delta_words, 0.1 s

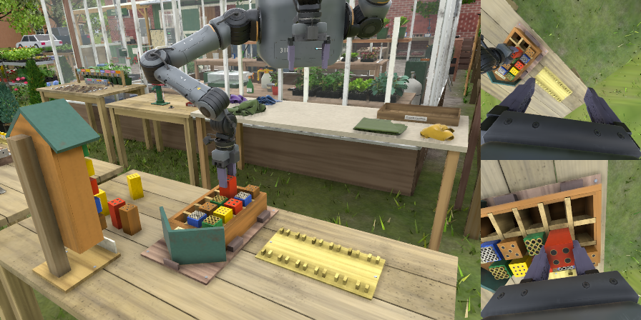R -67 502 1042, 0 100 0, 53 0 85, 43. L 206 130 1077, 0 100 0, 100 0 5, 94. Base. Camera 657, -2 38 93, 100 5 0

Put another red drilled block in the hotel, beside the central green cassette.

R down 12 tipaway 0 close 10 B500500500
